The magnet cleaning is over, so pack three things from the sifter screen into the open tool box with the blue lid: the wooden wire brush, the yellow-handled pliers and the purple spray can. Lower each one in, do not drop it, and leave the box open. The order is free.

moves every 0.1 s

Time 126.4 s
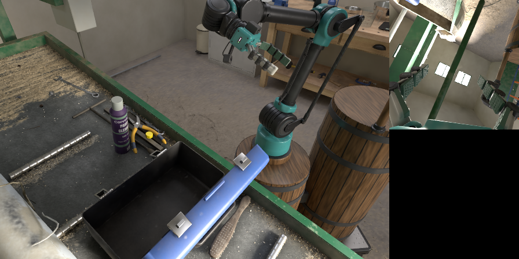C540 R561588424572540444553521582116

R501499500
R496500501500503500500
R488503502501508501495
R480505503502513501500
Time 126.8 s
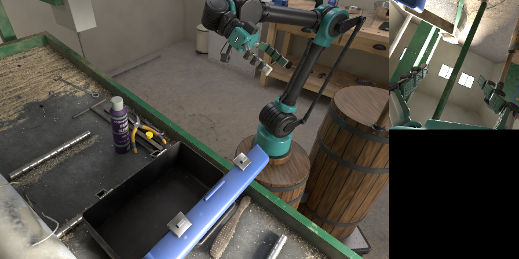C540 R557589425567541438559520578116

R475506505502517502492
R472508505502519502500
R471508505502519502497
R470509505503519502500
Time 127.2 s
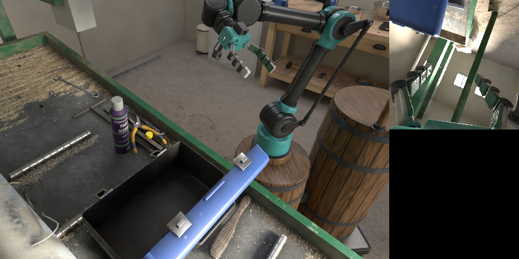C540 R546592427550544425576520562105

R469510506503519501497
R468511506503520501500
R467512506503520501500
R467512507503519501500
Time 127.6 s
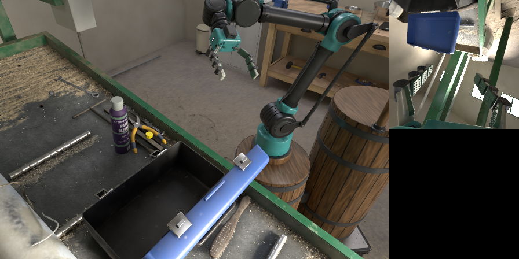C540 R532597429526548416590519539102

R466513507503519501497
R466514507503520501500
R465515507503520501500
R464516508503520500500
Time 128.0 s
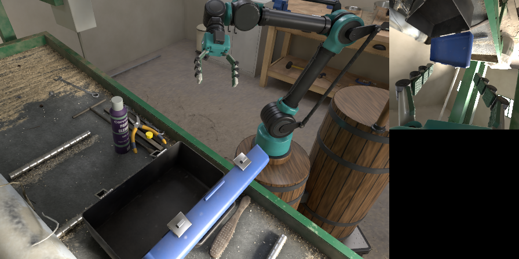C540 R515604433499551414598518509099

R463516508503520500500
R463517508503520500500
R462518508503520500497
R462519509503520499500
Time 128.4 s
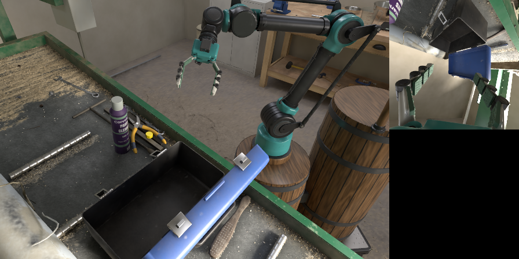C540 R498612436475555420597517481099

R461519509503520499500
R460520509503520499500
R460521509503520499500
R460522510503520499500
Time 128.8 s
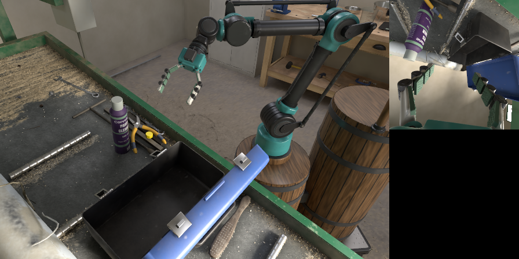C540 R481622440455558433588516455096

R459522510503519499500
R459522510503519498500
R459522510502520498500
R460522509502520498500
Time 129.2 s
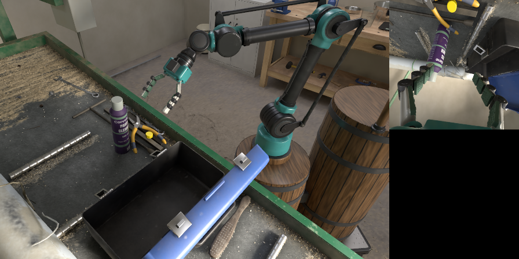C540 R462632445440562450572515432096

R461522509502519498500
R467518508502516498500
R477512506501512499500
R487506503501507500500
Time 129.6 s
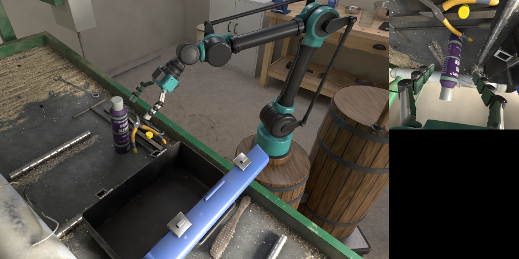C540 R450639448432564464557514419096

hold
hold
R501499500
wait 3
R502498500
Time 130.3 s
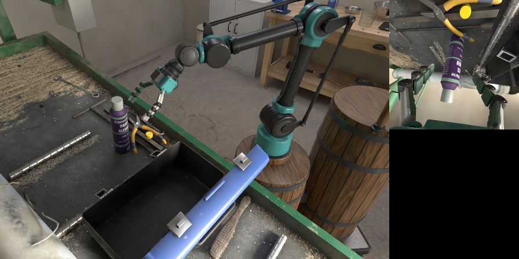C540 R449639448432564465556515418096

hold
hold
R499500499500500500496
R493505496
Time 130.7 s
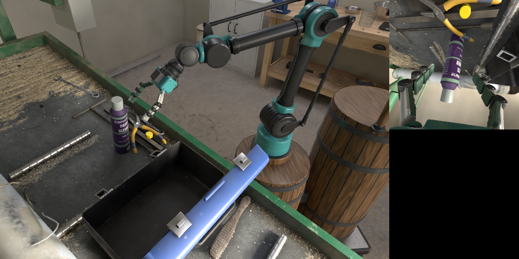C540 R449640448432564465556515418096

R485512492500500500492
R478517488
R475520487500500500490
R478519488
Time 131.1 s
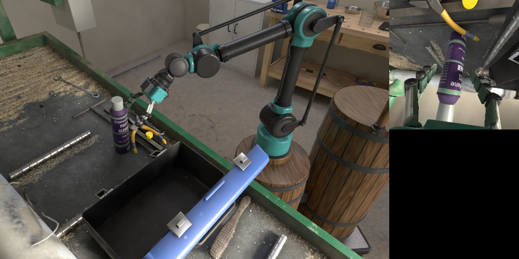C540 R439648443432564465556515418086

R483515490
R487510493
R491507495
R496504498
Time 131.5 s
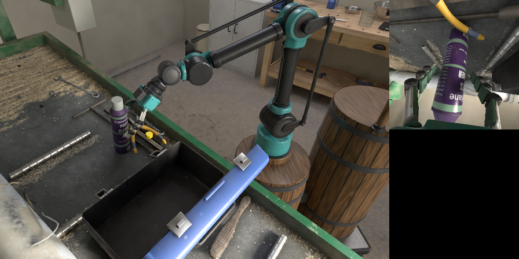C540 R433653440432564465556515418086

hold
hold
R501498500500500500460
R501498500500500500460
R501498500500500500460
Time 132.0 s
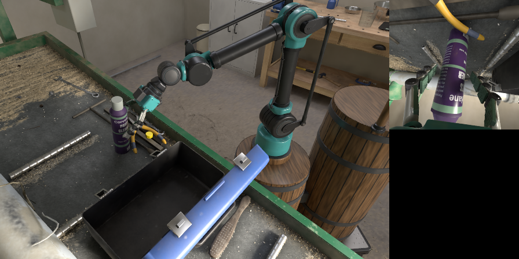C540 R433653440432564465556515418081

R501499500500500500460
R501499500500500500460
R501499500500500500460
R501499500500500500490
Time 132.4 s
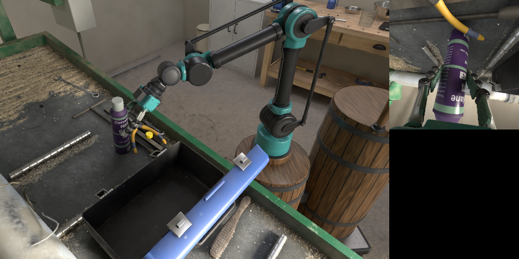C540 R433653440432564465556515418058

R500499500500500500490
R500499500500500500490
hold
R501499500
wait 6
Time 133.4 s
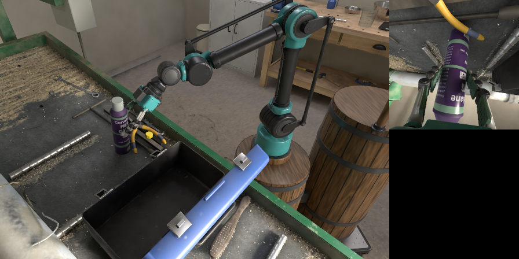C540 R433653440432564465556515418058

R502486499501499500500
R504473497503497501500
R505467496507493503500
R506467495510489506500
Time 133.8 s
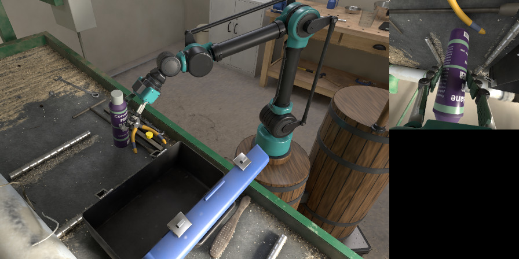C540 R435643438433566465561523424058

R507474493511487507500
R508483490512486507500
R508490487512486506500
R509494485512486506500
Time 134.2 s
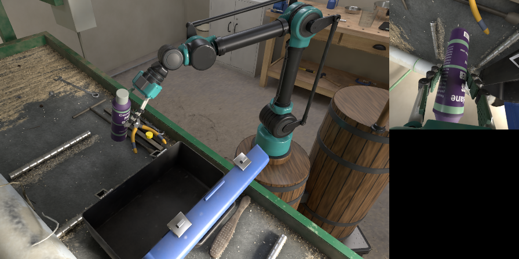C540 R437637434434566464571539442058

R510496485512487506500
R510496484511487506500
R510497484511486506500
R510497484512486506500
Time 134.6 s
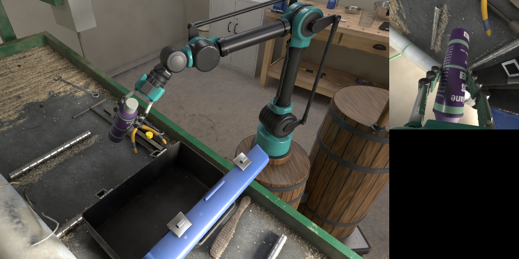C540 R442636427436567462577556469058

R510497484512486507500
R509497484511486507500
R510498485511486506500
R510498485511486506500
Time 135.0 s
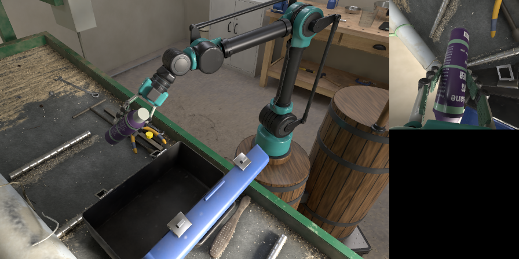C540 R446636420437567461574567496058

R510498485511486507500
R510499485511486507500
R511499485512486507500
R511500485512486507500
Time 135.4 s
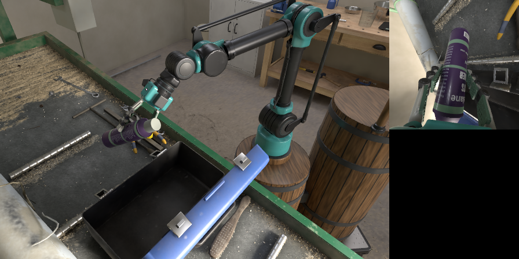C540 R450636413439568459565573523058

R511500486511486506500
R511500486511486506500
R511501486511486507500
R511501485510486507500
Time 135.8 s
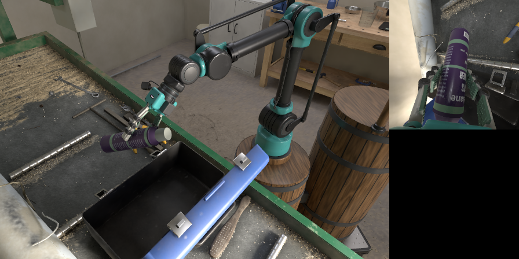C540 R454638406441569458549572548058

R511501486510486507500
R512502487511486507500
R512502487511486508500
R511502486511486507500
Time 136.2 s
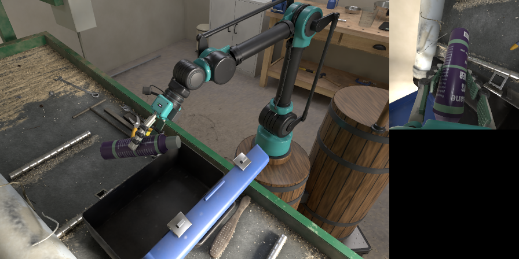C540 R459640400442569457529567568058

R512503486511486507500
R512503487510486507500
R512503487510486507500
R511503487510486508500
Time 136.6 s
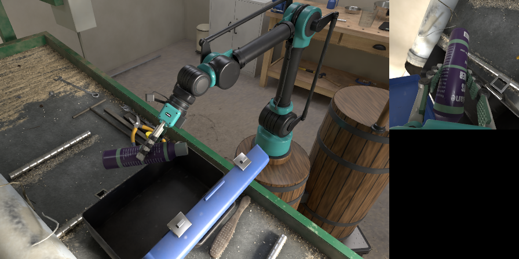C540 R463642394444570456506556582058

R512503487510486508500
R512502487510486507500
R512503487510486507500
R512503487510485508500
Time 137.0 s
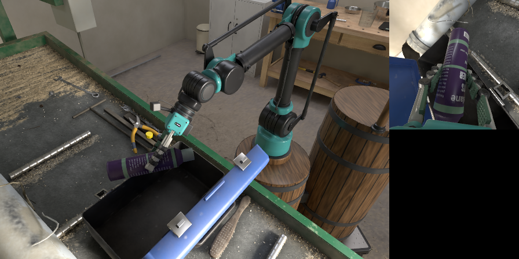C540 R468644388445571455482542589058

R511503487510485508500
R511503487510486507500
R511503487510486508500
R512502487510486508500
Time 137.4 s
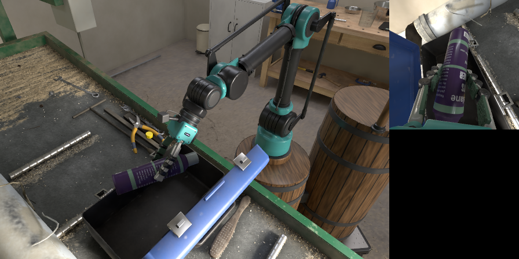C540 R473647382447571454458525587058

R512502487509486508500
R511503487509485508500
R512503487509485508500
R512503487510486508500
